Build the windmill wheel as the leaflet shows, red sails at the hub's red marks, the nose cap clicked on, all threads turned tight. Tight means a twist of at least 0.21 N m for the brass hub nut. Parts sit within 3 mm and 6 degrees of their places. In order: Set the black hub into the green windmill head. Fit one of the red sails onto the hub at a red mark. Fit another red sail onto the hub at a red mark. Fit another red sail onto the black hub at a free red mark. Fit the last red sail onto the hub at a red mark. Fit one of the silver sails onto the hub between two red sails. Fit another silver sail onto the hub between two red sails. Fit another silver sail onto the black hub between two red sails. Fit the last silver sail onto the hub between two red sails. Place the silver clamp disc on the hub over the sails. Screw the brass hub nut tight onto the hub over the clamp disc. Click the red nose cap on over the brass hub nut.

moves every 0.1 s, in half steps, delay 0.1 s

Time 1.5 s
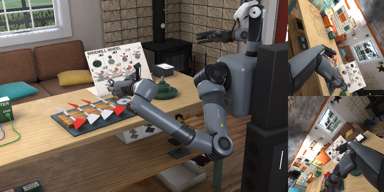C522 R577597704406508466467514593096t517487622i529606624m506607625r482607621e691653676 L473612577502501600594466499096t517513622i529394624m506393625r482393621e563661516

hold
R500494500 L500496500
R500482500e500482500 L500482500e500482500
R500466500e501466497 L500466500e501466502
R502454499e500454500 L500454500e500454500
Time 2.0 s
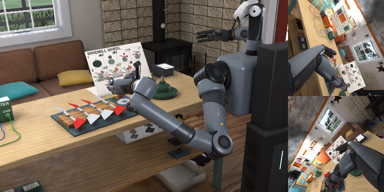C522 R577594704406508466467514593096t517487622i529606624m506607625r482607621e690651676 L473609577502501600594466499096t517513622i529394624m506393625r482393621e563659516

R502446499e498450505 L502446499e495452496
R500450500e498452505 L500450500e495454496
R498458501e499458503 L500458500e499458498
R500462500e500462500 L500462500e501462502
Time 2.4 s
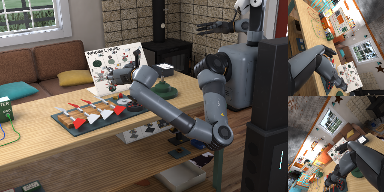C522 R577583704406508466467514593096t517487622i529606624m506607625r482607621e690641677 L473598577502501600594466498096t517513622i529394624m506393625r482393621e562649515

R500460500e500460500 L500460500e500460500
R500466500e501464497 L500464500e504462503
R500478500e502474492 L500478500e508472507
hold
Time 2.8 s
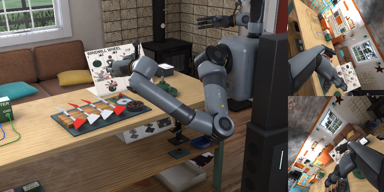C522 R577575704406508466467514593096t517487622i529606624m506607625r482607621e690632676 L473590577502501600594466499096t517513622i529394624m506393625r482393621e562640515

hold
R500500500
hold
hold
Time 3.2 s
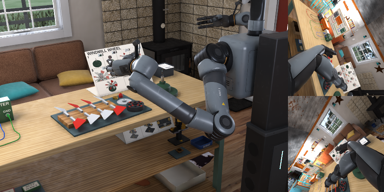C522 R577575704406508466467514593096t517487622i529606624m506607625r482607621e690631675 L473590577502501600594466499096t517513622i529394624m506393625r482393621e563639516

B500500501
B500500506
B500500514
B500500523
L501500497 B500500531
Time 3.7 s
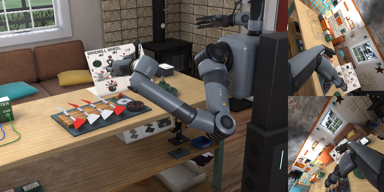C522 R575575703407508465466514593096t517487622i529606624m506607625r482607621e689631677 L473590575500501600594466500096t517513622i529394624m506393625r482393621e564639515

L500500496 B500500537
R497500499 B500500544
B500500550
B500500556
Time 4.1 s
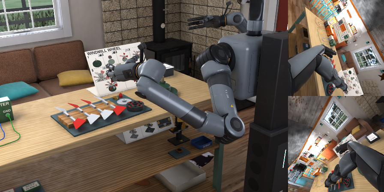C522 R562575698411508455456514589096t517487622i529606624m506607625r482607621e678631684 L475590559490501599594467510096t517513622i529394624m506393625r482393621e571639510

R499498498 B500500561
B500500566
B500500571
L501500497 B500500575
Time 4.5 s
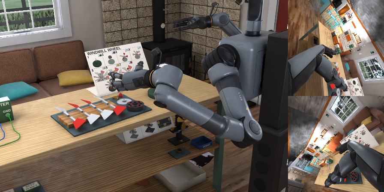C522 R542575686421508439441514579096t517487622i529606624m506607625r482607621e658631693 L481590534472501596590466527096t517513622i529394624m506393625r482393621e585639503

B500500578
B500500581
B500500583
B500500585
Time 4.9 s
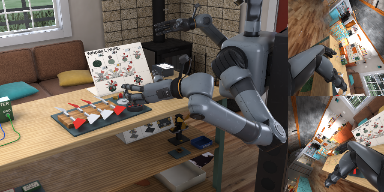C522 R520575666437508423424514563096t517487622i529606624m506607625r482607621e632631700 L496590503451501587582466547096t517513622i529394624m506393625r482393621e604639497

B500500585
B500500584
B500500583
R500500500 B500500582
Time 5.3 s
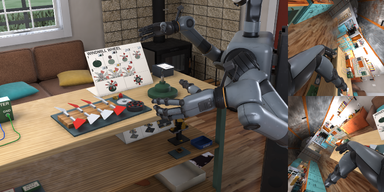C522 R502575638459508409410514542096t517487622i529606624m506607625r482607621e601631699 L520590475430501572567466566096t517513622i529394624m506393625r482393621e626639496

B500500580
B500500576
B500500572
B500500568
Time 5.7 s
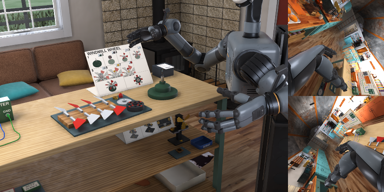C522 R491575609481508402403514520096t517487622i529606624m506607625r482607621e574631692 L548590455415501553549466580096t517513622i529394624m506393625r482393621e646639501

B500500563
B500500557
R501500502 L498498501 B500500551
B500500545
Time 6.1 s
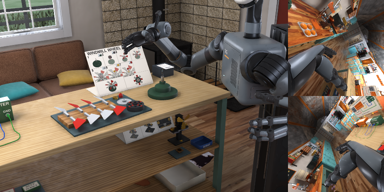C522 R488575584501508400401514501096t517487622i529606624m506607625r482607621e553631681 L574590443407501536533466588096t517513622i529394624m506393625r482393621e661639508

B500500538
B500500531
L498500501 B500500523
R499500503 B500500516
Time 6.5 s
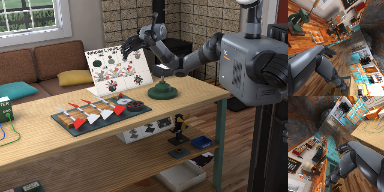C522 R489575568512508401402514489096t517487622i529606624m506607625r482607621e542631673 L590590439403501524522466592096t517513622i529394624m506393625r482393621e669639513

L497500502 B500500508
R499500503 B504500502
B515500500
B530500499
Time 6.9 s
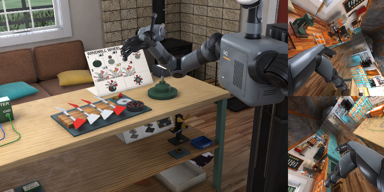C522 R490575565516508402402514486096t517487622i529606624m506607625r482607621e539631670 L594590439402501521519466592096t517513622i529394624m506393625r482393621e671639515

B543500500
B552500500
B556500500
B554500500
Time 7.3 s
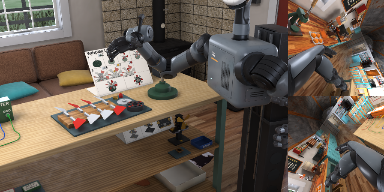C522 R473575560515508402402514486096t517487622i529606624m506607625r482607621e522631666 L577590434402501521519466592096t517513622i529394624m506393625r482393621e654639511

B547500500
B536500501
B522500501
hold
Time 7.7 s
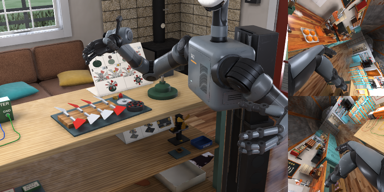C522 R453575555516508402402514486096t517487622i529606623m506607625r482607621e502631661 L558590429402502521519466592096t517513622i529394624m506393625r482393621e635639505

hold
hold
hold
hold
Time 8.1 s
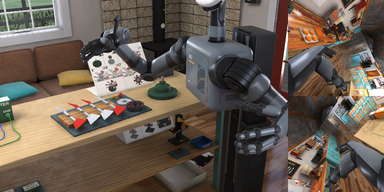C522 R452575555516508402402514485096t517487622i529606623m506607625r482607621e500631660 L557590429402501521519467592096t517513622i529394624m506393625r482393621e633639505

hold
hold
Rr501485501
Rr504457493
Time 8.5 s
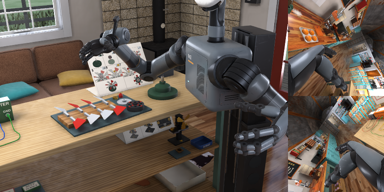C522 R450575554516508402402514485096t517487622i529606623m506607625r482607621e500631660 L555590429402501521519466592096t517513622i529394624m506393625r482393621e633639505

Rr505438466
Rr503451449
Rr501477457
hold
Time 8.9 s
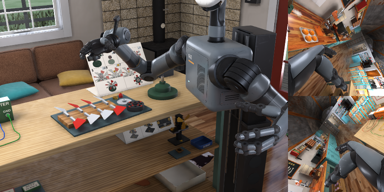C522 R451575554516508402402514485096t517487622i529606623m506607625r487544591e500631660 L556590429402501521519466592096t517513622i529394624m506393625r482393621e633639505

Rr500499493
Rr500500496
R500500500
R504498503498498497500
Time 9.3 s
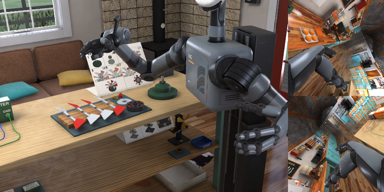C522 R451575555516508402402514485096t517487622i529606623m506607625r487539568e500631660 L556590429402501521519466592096t517513622i529394624m506393625r482393621e633639505

R507494505493496492500e505500504
R509490509489496488500e508500510
R511488512487494484500e511500512
R514484517484492479500e514502513
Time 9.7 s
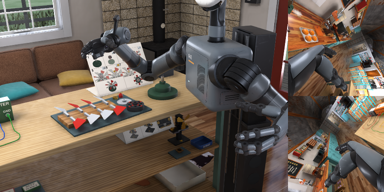C522 R452573555518503402403518483096t517487622i529606623m506607625r487540567e501631661 L556590429402501521519466592096t517513622i529394624m506393625r482393621e633639505

R516478521479492475500e517502514
R516474525475490471500e519502517
R515470531473488467500e522502520
R514468538470488462500e525500520
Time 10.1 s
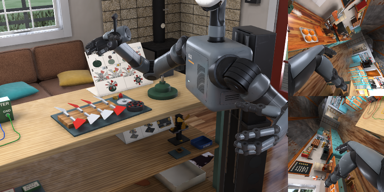C522 R456568560523484404409532473096t517487622i529606623m506607625r487540567e505631665 L556590429402501521519466592096t517513622i529394624m506393625r482393621e633639505

R513462543467488457500e527500524
R507458549463486454500e529498523
R501456555461486451500e532496524
R493456561458486445500e532496525
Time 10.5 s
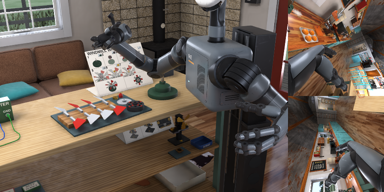C522 R458559570522454414426549455096t517487622i529606623m506607625r487540567e510630670 L556590429402501521519466592096t517513622i529394624m506393625r482393621e633639505

R487458567458484441500e532494525
R476460573456484438500e535492526
R468466578452486435500e539492524
R460474580452486431500e539490524
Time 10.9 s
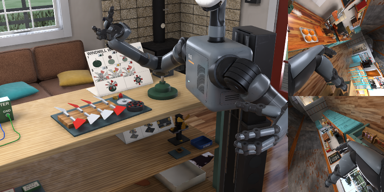C522 R455549585502424435457558431096t517487622i529606623m506607625r487540567e518628676 L556590429402501521519466592096t517513622i529394623m506393625r482393621e633639505

R454482581451486429500e539488524
R446492580450486427500e536484523
R441506579449486425500e538484522
R439518575451486424500e535478522
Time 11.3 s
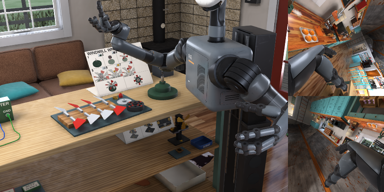C522 R444544604463414464493541409096t517487622i529606623m506607625r487540567e526625682 L556590429402501521519466592096t517513622i529394624m506393625r482393621e633639505

R438532569451486424500e535476522
R437544567450488423500e534476520
R434558571449494421500e532478516
R429574590450504418500e533480514
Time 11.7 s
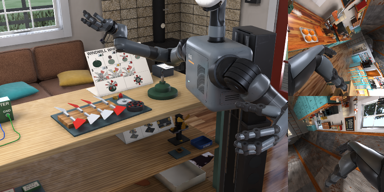C522 R429551620422439486516501401096t517487622i529606623m506607625r487540567e534619687 L556590429402501521519466592096t517513622i529394624m506393625r482393621e633639505

R424594622451520415500e536484512
R432606650458536416500e538486511
R456610660465542421500e532498505
R484606656472542429500e531502503
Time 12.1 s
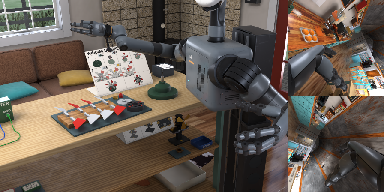C522 R412572647401495511492461408096t517487622i529606623m506607625r487540567e541614690 L556590429402501521519466592096t517513622i529394623m506393625r482393621e633639505

R507604640475538434500e531502501
R526598625474534437500e528502501
R542590607474528441500e526498502
R552582590476524445500e524496502
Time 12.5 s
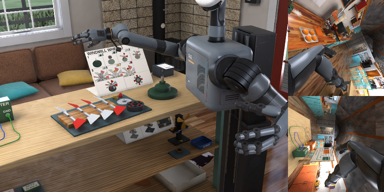C522 R413597678418547532447458426096t517487622i529606623m506607625r487540567e548614690 L556590429402501521519466592096t517513622i529394623m506393625r482393621e633639505

R559570573477520451500e522494502
R560558558478518457500e522492502
R559550545480514461500e517490502
R556540535482510464500e514492501
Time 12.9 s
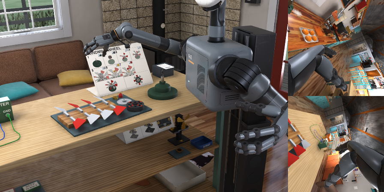C522 R427614695446579530424470443096t517487622i529606623m506607625r487540567e553613691 L556590429402501521519466592096t517513622i529394624m506393625r482393621e633639505

R551530526485508469500
R546524520488508475500
R537518514489506481500
R528512509492504486500
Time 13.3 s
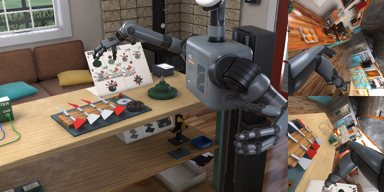C522 R439622701468592523415482451096t517487622i529606623m506607625r487540567e557612691 L556590429402501521519466592096t517513622i529394624m506393625r482393621e633639505

R517508506494502490500
R509502504
R503500501499500498500
hold
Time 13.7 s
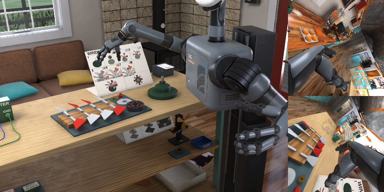C522 R444624702475595519413486453096t517487622i529606623m506607625r487540567e558611691 L556590429402501521519466592096t517513622i529394624m506393625r482393621e633639505

hold
R517516486498500497500t500502501i500499501m500498500
R536534471496500493500t500507502i499493501m500493500
R553546459492500490500t500511502i499489501m500488500
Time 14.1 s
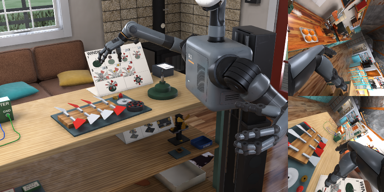C522 R446627700477596518412488454096t517488622i529605624m506606625r487540567e559612690 L556590429402501521519466592096t517513622i529394624m506393625r482393621e633639505

R562552452491500489500t500510501i499486501m500488500
R566556450492500490500t500512500i499488500m500488500
R568558449494500494500t500510500i499489500m500488500
R568560449494500494500t500510500i499489500m500488500
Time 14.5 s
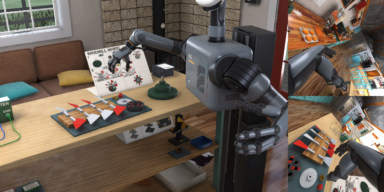C522 R460638689483598513412491454071t517502624i527589625m506591625r487540567e571617686 L556590429402501521519466592096t517513622i529394623m506393625r482393621e633639505

R566558450493500492500t500512500i499490500m500488500
R562560452489498485500t500510500i500495500m500495500e549520466
R557562454487498480500t500503500i500497500m500496500e532528466
R547560460485500481500t500502500m500498500e522522474
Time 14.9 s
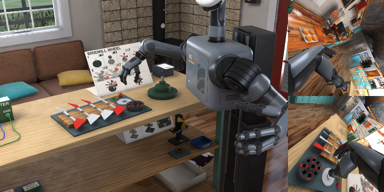C522 R473650680489599508411494454049t517514624i526578625m506579625r487540567e584622678 L556590429402501521519466592096t517513622i529394624m506393625r482393621e633639505

R535554472487500484500i500497500
R520544487t500509499i500494499m500495499r500501498
R507530496498500497500t500501500i500499500m500499500r500501500
R502518499i500502500m500501500
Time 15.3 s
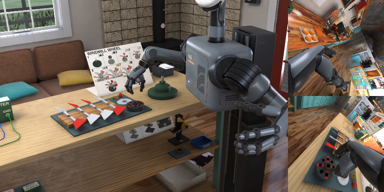C522 R481663673500600500411500454040t517519624i526574624m506575624r487540566e589626673 L556590429402501521519466592096t517513622i529394624m506393625r482393621e633639505

Rt500497500r500500501
hold
R500500500
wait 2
R496516500
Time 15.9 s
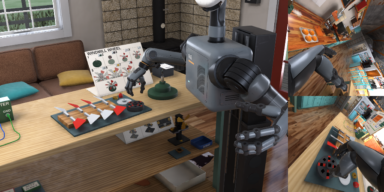C522 R481664673500600500411500454044t517516624i526577625m506577624r487541567e589626673 L556590429402501521519466592096t517513622i529394624m506393625r482393621e633639505

R491534500
R489538501500502500500
R491534500
R496522500
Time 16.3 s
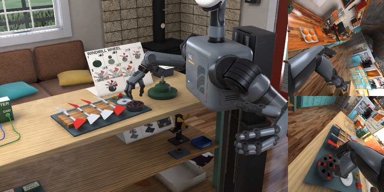C522 R480670673500600500411500455044t517516624i526577625m506577624r487541567e588628673 L556590429402501521519466592096t517513622i529394624m506393625r482393621e633639505

R498510501501500502500
hold
hold
hold
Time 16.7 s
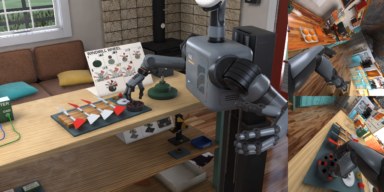C522 R479673673500600500411500455044t517516624i526577625m506577624r487541567e587629672 L556590429402501521519466592096t517513622i529394623m506393625r482393621e633639505

R500508500
R500516500
R500522500
R500522500
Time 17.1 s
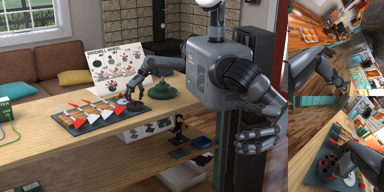C522 R479675673500600500411500455044t517516624i526577625m506577624r487541567e587629672 L556590429402501521519466592096t517513622i529394623m506393625r482393621e633639505

R500518500
R500516500
hold
Rt500504500i500497500m500497500
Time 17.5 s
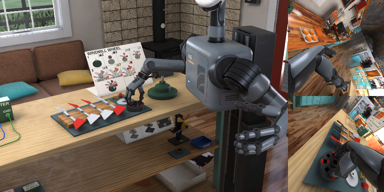C522 R479679673500600500411500455045t517516624i526577625m506577624r487541567e587630671 L556590429402501521519466592096t517513622i529394624m506393625r482393621e633639505

Rt500506500i500495500m500495500
hold
Ri500498500m500495500
Rt500505500i500499500m500495500
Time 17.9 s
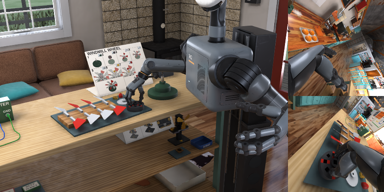C522 R479679673500600501411500455040t517518624i526575625m506573624r487541567e587630671 L556590429402501521519466592096t517513622i529394624m506393625r482393621e633639505

Rt500505500m500495500
Rt500505500m500495500
Rt500506500m500501500
Rt500506500m500501500
Rt500507500
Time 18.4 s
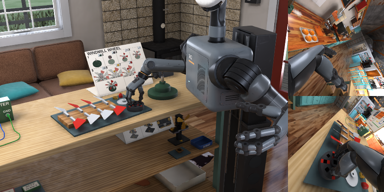C522 R479679673500600501411500455036t516520624i526574625m506569625r487541567e587630671 L556590428402501521519466592096t517513622i529394624m506393625r482393621e633639505

Rt500507500
Rt500508500
Rt501509499
Rt501509499
Rt501509499
hold
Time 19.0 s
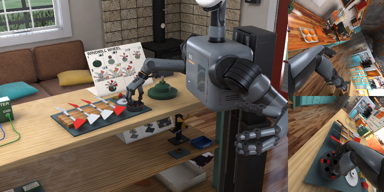C522 R479678673500600501411501455031t516525624i526574625m506570625r487541567e587630671 L556590428402501521519466592096t517513622i529394624m506393625r482393621e633639505

Rt500507499
Rt501506498i500497499m500497499
Rt502515496i499493499m500493498r500500498
Rt503523493i499489498m500489496r500500497
Rt503525492i499490498m500488496
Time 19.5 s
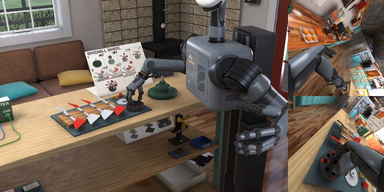C522 R479679673500600501411501455025t517528624i526570624m506569625r487541566e587630671 L556590429402501521519466592096t517513622i529394624m506393625r482393621e633639505

R499494498r500500497
R501478502r500500497
R507456512500502504500i499491498
R517438523500502509500r500500497
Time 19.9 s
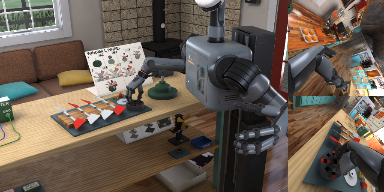C522 R479676674500600500411500455023t517530624i526570624m506569625r487541562e588629671 L555590429402501521519466592096t517513622i529394624m506393625r482393621e633639505

R533430539503504517500e537502468
R547430556505508522500e543522442
R553436567509510525500r500501497e533538429
R554444568511508524500e524532436
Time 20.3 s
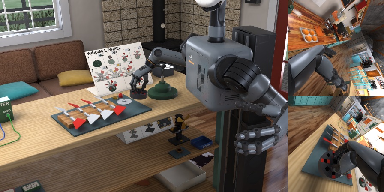C522 R487662684487599504409489459023t517530624i526570624m506569625r487541559e595630665 L556590429402501521519466592096t517513622i529394624m506393625r482393621e633639505

R555448570509508516500e509528454
R554448573508510507500e503512480
R552448572505510502500t502523492m500488495r500501499
R552446572503508496500e498488522
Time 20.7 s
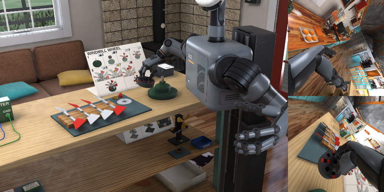C522 R499650699477597511408482465023t517530624i526570624m506569625r487542557e598636654 L556590429402501521519467592096t517513622i529394624m506393625r482393621e633639505

R553446574498508488500e485488538
R551446575492510482500
R547448577487510477500e476460564
R549452576485510477500e466464562
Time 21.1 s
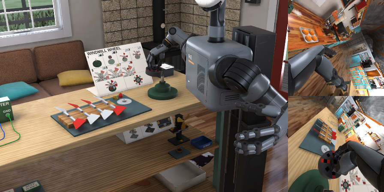C522 R510639715487599509405490471023t516530624i526570624m506569625r486543556e596631662 L556590429402501521519466592096t517513622i529394624m506393625r482393621e633639505

R545470569488508482500
R539488558490504487500
R524504535496502493500
R510514513
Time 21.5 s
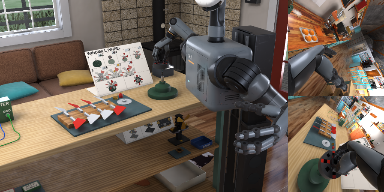C522 R520635729499600500403499476023t516530624i526570624m506569625r486543556e591624673 L556590429402501521519467592096t517513622i529394624m506393625r482393621e633639505

R504514503
hold
hold
R499498498
